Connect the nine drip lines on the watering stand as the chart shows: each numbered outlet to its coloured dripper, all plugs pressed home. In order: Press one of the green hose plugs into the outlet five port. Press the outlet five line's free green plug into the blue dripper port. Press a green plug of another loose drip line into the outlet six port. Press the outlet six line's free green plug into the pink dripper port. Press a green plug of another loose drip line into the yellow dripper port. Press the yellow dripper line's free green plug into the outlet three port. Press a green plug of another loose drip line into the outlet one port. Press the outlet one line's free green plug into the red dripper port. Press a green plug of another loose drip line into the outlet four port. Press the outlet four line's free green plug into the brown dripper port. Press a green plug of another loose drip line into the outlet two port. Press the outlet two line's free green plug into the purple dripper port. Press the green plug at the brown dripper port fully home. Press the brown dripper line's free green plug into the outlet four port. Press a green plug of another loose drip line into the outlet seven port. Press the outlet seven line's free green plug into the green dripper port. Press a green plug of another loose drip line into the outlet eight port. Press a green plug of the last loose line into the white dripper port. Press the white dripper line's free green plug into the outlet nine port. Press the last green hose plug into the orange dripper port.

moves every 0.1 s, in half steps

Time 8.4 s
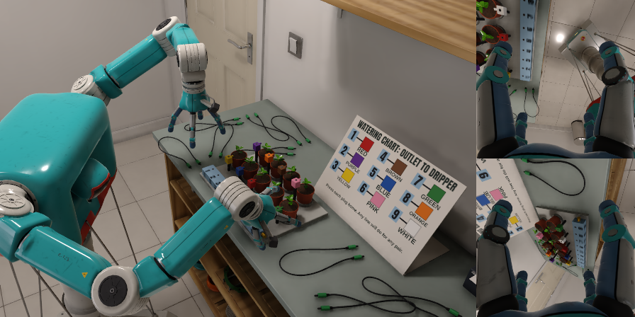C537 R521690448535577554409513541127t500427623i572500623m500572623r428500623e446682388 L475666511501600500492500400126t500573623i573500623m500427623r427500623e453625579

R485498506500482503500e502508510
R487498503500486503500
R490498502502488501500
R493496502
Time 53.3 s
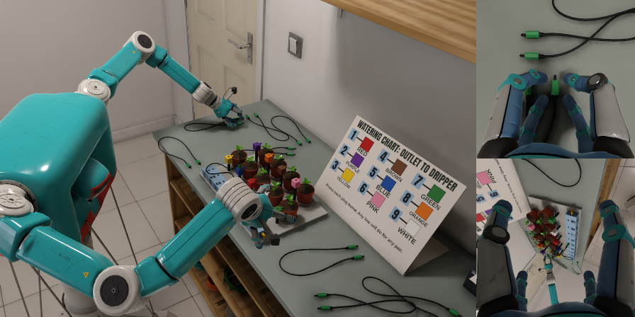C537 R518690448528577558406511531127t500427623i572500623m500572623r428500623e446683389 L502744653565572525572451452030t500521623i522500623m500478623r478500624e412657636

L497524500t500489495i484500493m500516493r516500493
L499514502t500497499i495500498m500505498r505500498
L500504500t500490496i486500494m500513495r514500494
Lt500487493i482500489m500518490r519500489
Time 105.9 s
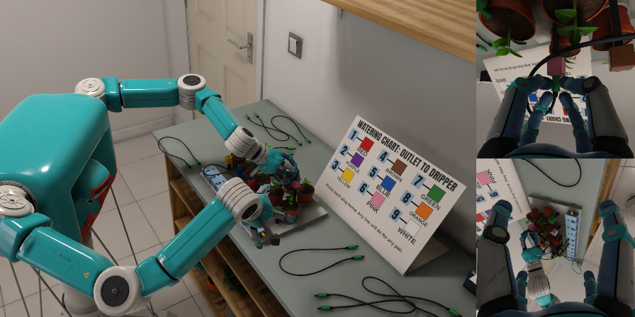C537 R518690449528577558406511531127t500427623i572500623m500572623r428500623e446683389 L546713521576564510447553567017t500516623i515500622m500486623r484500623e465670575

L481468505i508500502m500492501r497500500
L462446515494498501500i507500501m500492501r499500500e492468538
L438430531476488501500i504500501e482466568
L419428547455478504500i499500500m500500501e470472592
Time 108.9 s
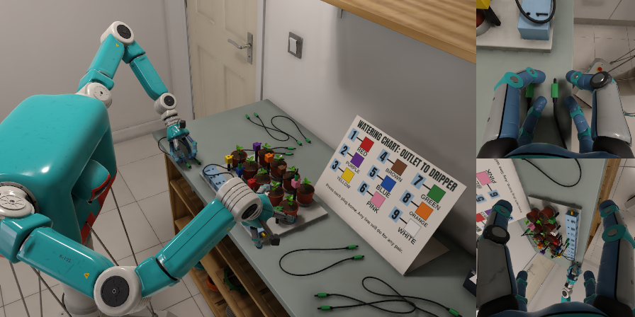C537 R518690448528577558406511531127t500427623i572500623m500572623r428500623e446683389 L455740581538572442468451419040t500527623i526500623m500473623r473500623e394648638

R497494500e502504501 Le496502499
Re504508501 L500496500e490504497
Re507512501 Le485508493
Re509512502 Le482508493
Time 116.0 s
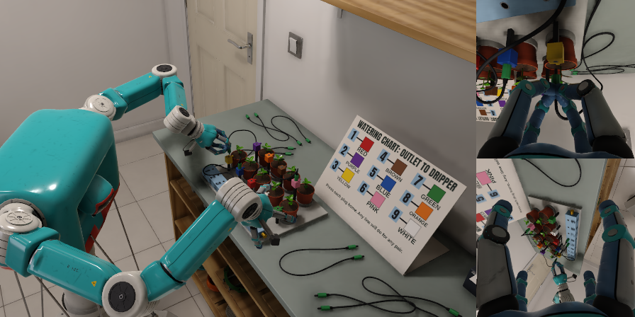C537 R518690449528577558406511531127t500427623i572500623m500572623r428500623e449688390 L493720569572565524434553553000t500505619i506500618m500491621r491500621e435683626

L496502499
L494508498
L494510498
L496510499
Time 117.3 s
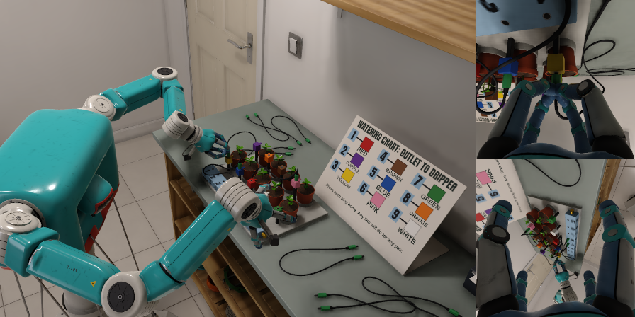C537 R518690448528577558406511531127t500427623i572500623m500572623r428500623e449688390 L492724568573564524435555553000t500505619i505500618m500491621r491500621e435686625

L497528500
L497526500
hold
hold
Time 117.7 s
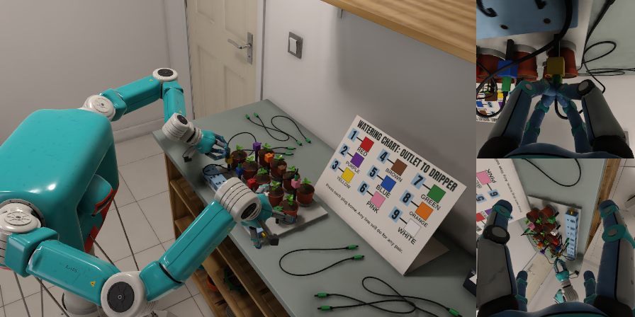C537 R518690448528577558406511531127t500427623i572500623m500572623r428500623e449688390 L492725568574563524436555553001t500505619i505500618m500491621r490500621e435687625

hold
L497514500
L499504502
L500500500
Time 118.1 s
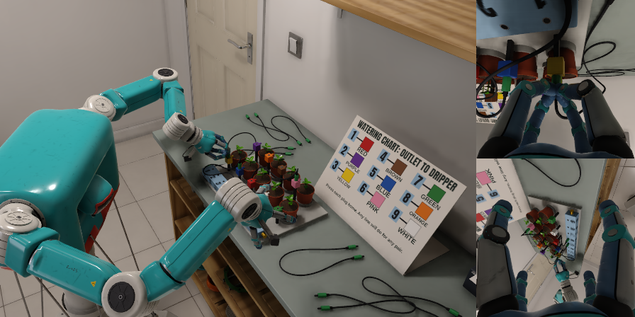C537 R518690448528577558406511531127t500427623i572500623m500572623r428500623e449688390 L492725568573564524435554553001t500505619i505500618m500491621r490500621e435687625

L500496500
hold
L497496500r526500481
hold
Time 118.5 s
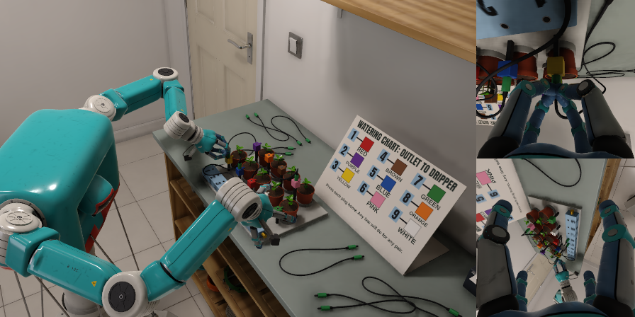C537 R518690449528577558406511531127t500427623i572500623m500572623r428500623e449688390 L492725568572565524434553553001t500505619i505500618m500491621r490500621e435686625

hold
Lt500490493i483500488m500522484r523500484
Lt500498499i493500496m500512493r513500493
Lt500507503i506500503m500498500r499500500
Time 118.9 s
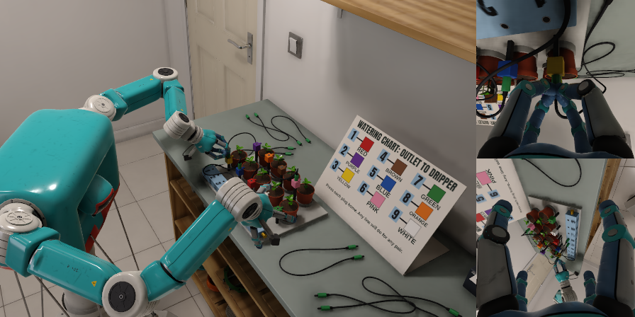C537 R518690449528577558406511531127t500427623i572500623m500572623r428500623e449688390 L492725568572565524434553553002t500506620i506500619m500491621r490500621e435686625

Lt500511504i511500505m500493502r493500502
Lm500492502r493500502
Lm500493503r493500502
L494484498t500503501i504500501m500495501
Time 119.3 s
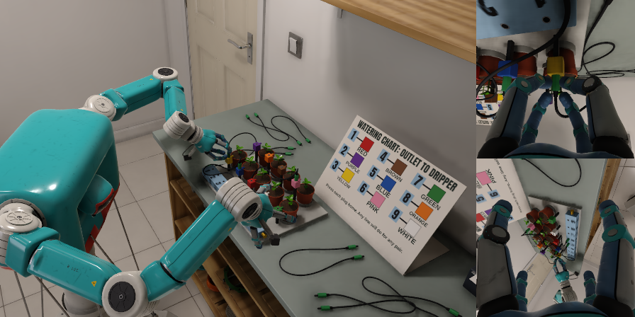C537 R518690449528577558406511531127t500427623i572500623m500572623r428500623e449688390 L492725568572565524434553553020t500516623i516500623m500483623r483500623e435686625

L487460494m500498500r498500500
L488440498494502508500
L499434507481504523500i501500500
Re502500501 L499456520466508542500e445436532
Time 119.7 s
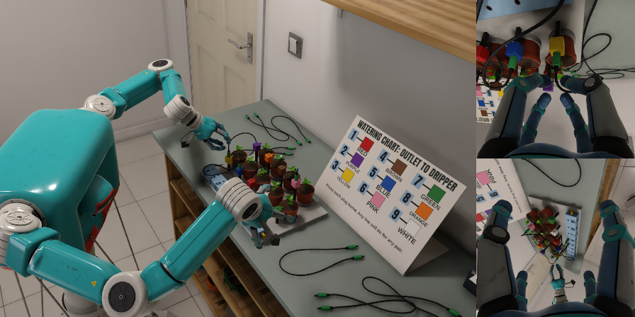C537 R518690449528577558406511531127t500427623i572500623m500572623r428500623e449688390 L491714568564575516429550549022t500517623i517500623m500482623r482500623e433679627

L486500533454510555500
L465542539450510560500t500508500i508500500m500492500r492500500
L444572539450508560500t500509500i509500500m500491500r491500500
L441586534459506552500
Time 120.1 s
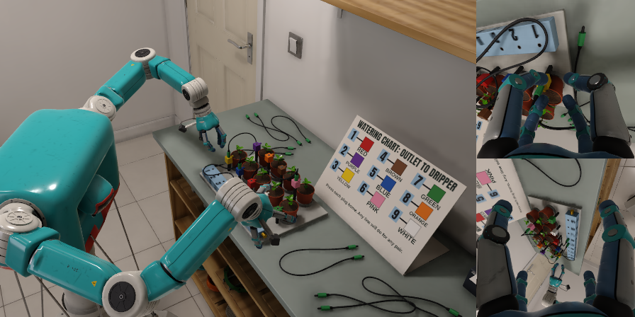C537 R518690449528577558406511531127t500427623i572500623m500572623r428500623e449688390 L482725576526595482414531540035t500525623i524500623m500476623r476500623e417672635

L451586522471504538500
L467578512481502526500
L482564506
L490542502
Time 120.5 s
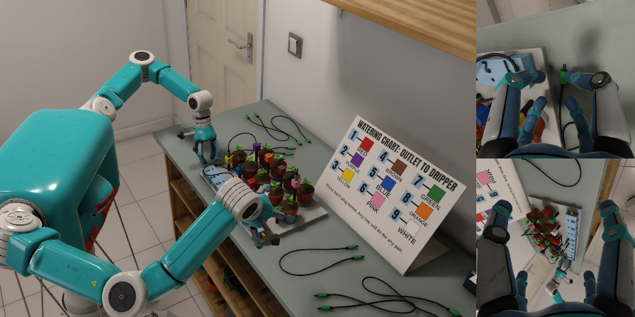C537 R519690449528577558406511531127t500427623i572500623m500572623r428500623e449688390 L476741578511595471410522538040t500526623i526500623m500473623r473500623e413675637

hold
hold
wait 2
L497498500t500495500i495500500m500504500r504500500
L497502500500502500500t500494500m500505500r505500500
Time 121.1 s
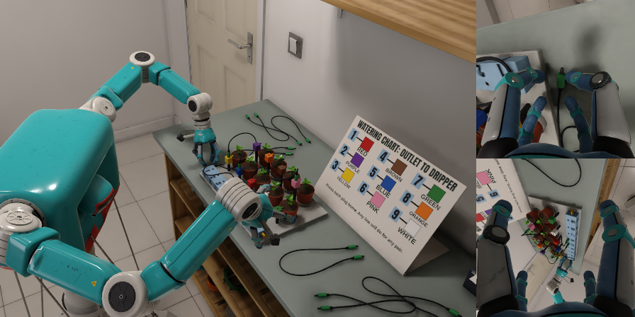C537 R518690449528577558406511531127t500427623i572500623m500572623r428500623e449688390 L475742578511595471410522538039t500526623i526500623m500474623r474500623e413676637

L497506500i494500500r505500500
L497510500500502500500t500498500i498500500m500501500r501500500
L496510502t500493497i491500496m500509497r509500497
L496508502t500499500i499500500m500502500r502500500
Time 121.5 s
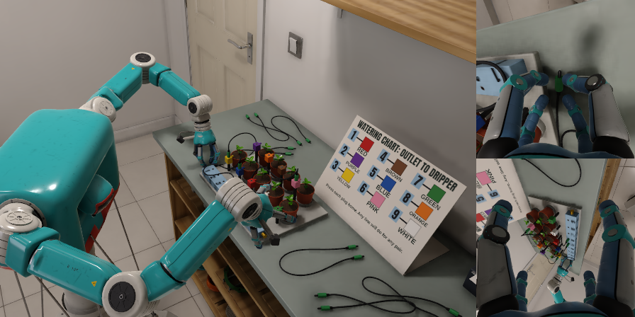C537 R518690449528577558406511531127t500427623i572500623m500572623r428500623e449688390 L475744578511595471411522539028t500520623i520500623m500478623r479500623e413677637

L497508500t500501500
L497510500t500503501
L497510500
L497508500
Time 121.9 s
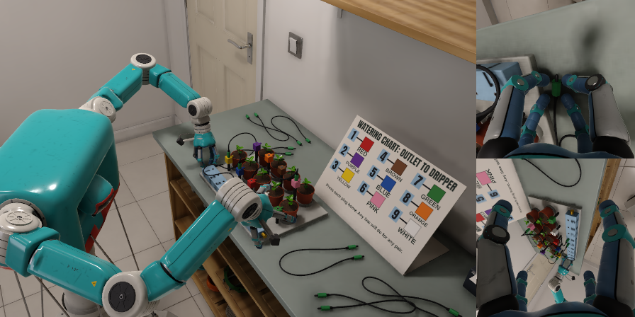C537 R518690449528577558406511531127t500427623i572500623m500572623r428500623e449688390 L475747578511595471411522539027t500520623i520500623m500480623r480500623e414678637

L497498500
L500496500
hold
Lt500501501
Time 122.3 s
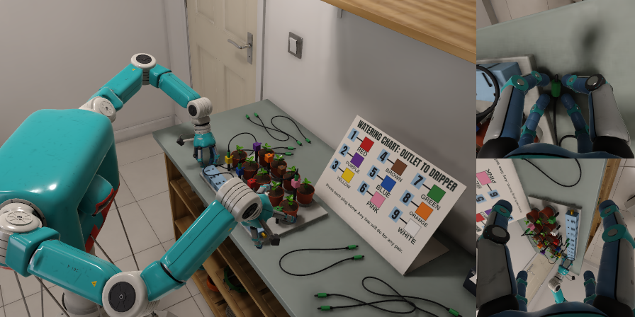C537 R518690449528577558406511531127t500427623i572500623m500572623r428500623e449688390 L475747578511595471411522539027t500520623i520500623m500480623r480500623e414678637

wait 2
Lt500499500i499500500r501500500
L497498500t500498499i497500499m500502499r502500499
Lt500495498i493500497m500506498r506500498
L497498500500500503500i493500497m500507498r506500498
Lr505500498
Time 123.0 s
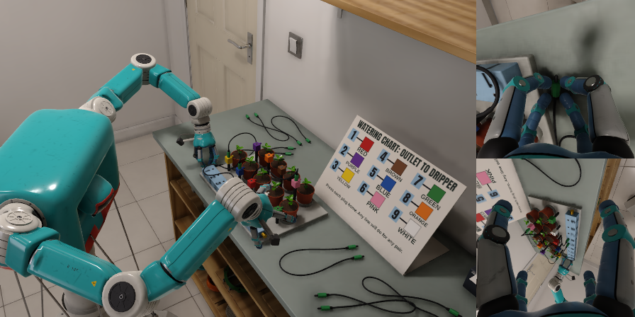C537 R518690449528577558406511531127t500427623i572500623m500572623r428500623e449688390 L474747578510595471411521539019t500516622i515500621m500484622r484500622e414678637

L498498499500500500500t500498502i499500502m500502502r502500502
Lt500498502m500501502r501500502
Lt500498501i499500502m500496501r496500501
L499498502t500495500i496500501m500496500r496500500
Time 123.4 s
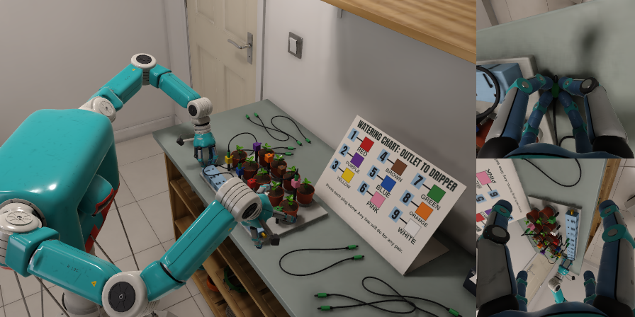C537 R518690449528577558406511531127t500427623i572500623m500572623r428500623e449688390 L474747578510595471411521539016t500514623i514500623m500485623r485500623e414678637

Lt500498499i499500499m500502499r502500499
Lt500497498i495500497m500507498r507500498
L499498502t500497498i494500496m500508498r508500498
L497498510
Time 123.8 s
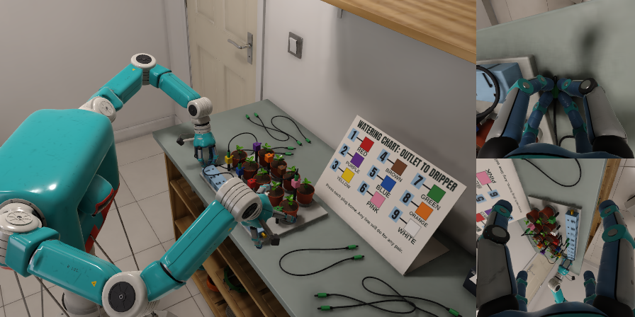C537 R518690449528577558406511531127t500427623i572500623m500572623r428500623e449688390 L474746578510595471411521539013t500512622i511500622m500486623r486500622e414678637

L495498522501500498500t500497499m500507498r506500498
L493498531501492498500t500498499i497500499m500506498r505500498
L490498531500480500500m500507497r506500497
L490500528502472501500i496500498
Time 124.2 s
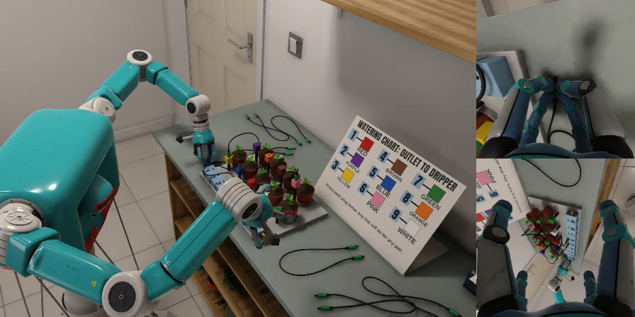C537 R518690449528577558406511531127t500427623i572500623m500572623r428500623e449688390 L473746583512595472408522533011t500510622i511500622m500486623r487500623e410674638

L492500525502468501500
L492500525502466501500
L492500525502466501500
L492500525500464500500
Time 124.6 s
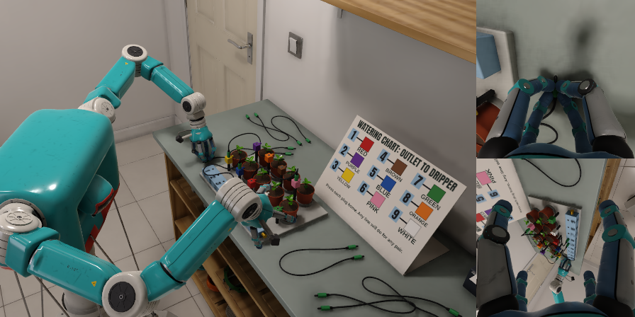C537 R518690449528577558406511531127t500427623i572500623m500572623r428500623e449688390 L472746589518596477403521510010t500509621i510500621m500486623r487500622e405670638

L492500522498466499500
L492500522500470500500
L493502521500472500500i497500499
L494502516500478500500
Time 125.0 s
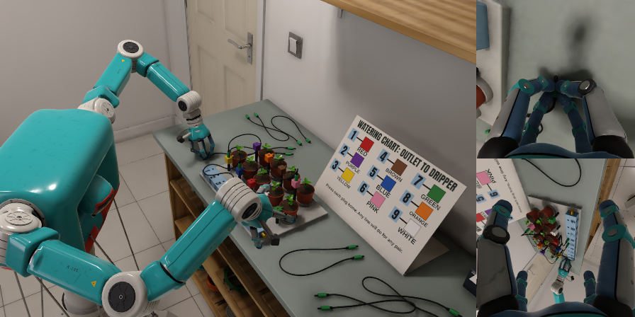C537 R518690448528577558406511531127t500427623i572500623m500572623r428500623e449688390 L471746593524595481403522488010t500509621i510500621m500486623r487500622e402665638

L494500513500484500500
hold
hold
hold
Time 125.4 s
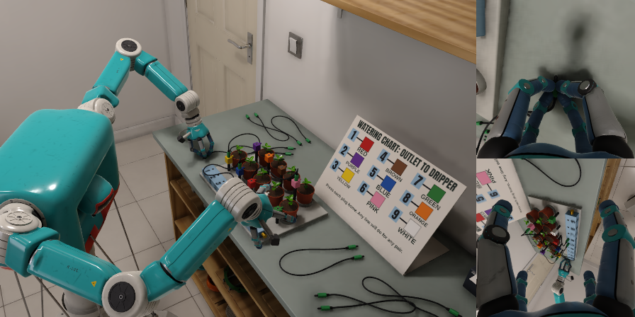C537 R518690448528577558406511531127t500427623i572500623m500572623r428500623e449688390 L471746595526595483404522481010t500509621i510500621m500486623r487500622e401664638

L499502502499498502500m500506497r505500498
Lt500503501i501500500m500503498r502500499
L499496502t500510501i508500501m500495499r494500500
L499488502499500502500t500508502i507500502m500496500r495500501
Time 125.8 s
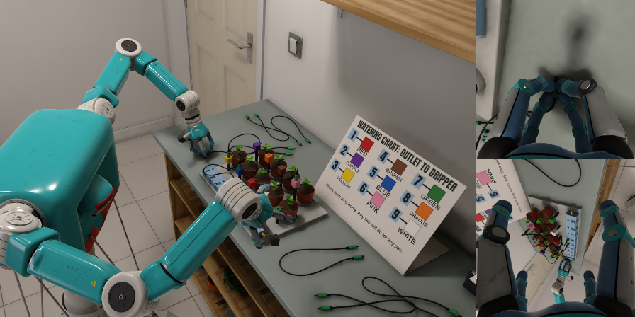C537 R518690448528577558406511531127t500427623i572500623m500572623r428500623e449688390 L471746595525595482404521480013t500512622i511500621m500486622r487500622e401664638

L500478503495502506500t500514501i515500502m500487501r486500501
L500474503490502515500i512500501
L505478504479506529500t500508500
L509486505469508544500r496500500
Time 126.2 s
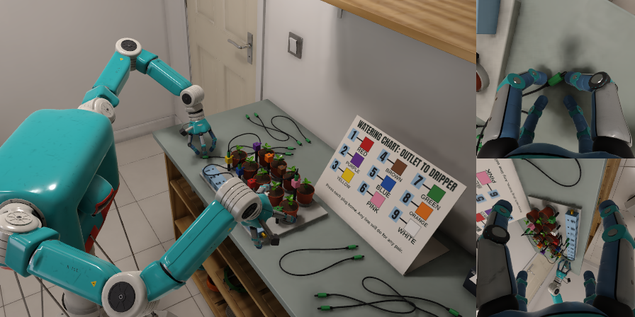C537 R518690448528577558406511531127t500427623i572500623m500572623r428500623e449688390 L471742596513596474402508480038t500526623i525500623m500475623r475500623e402665638

L509490505464510550500
L509492505464510550500
L507494504469510547500
L506498505473510542500
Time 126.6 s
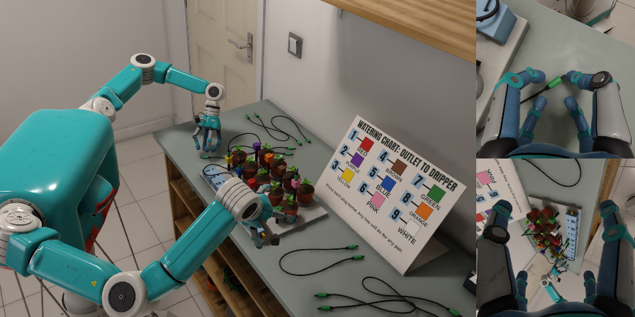C537 R518690449528577558406511531127t500427623i572500623m500572623r428500623e449688390 L472740596477584451406469490041t500527623i527500623m500473623r473500623e415680636

L506500505480508533500
L502500504485504524500
L499498502494502513500
L499498502499502504500
